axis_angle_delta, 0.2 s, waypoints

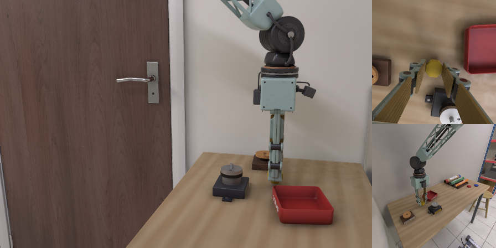R 899 425 50, 0 0 -100, 1 -100 0, 39. Camera 938 -532 391, -27 93 -23, 96 28 -1

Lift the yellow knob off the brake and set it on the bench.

position: 0.1 0.0 -0.8; rotation: -0.32 0.88 0.36 0.1; gripper: 3.1
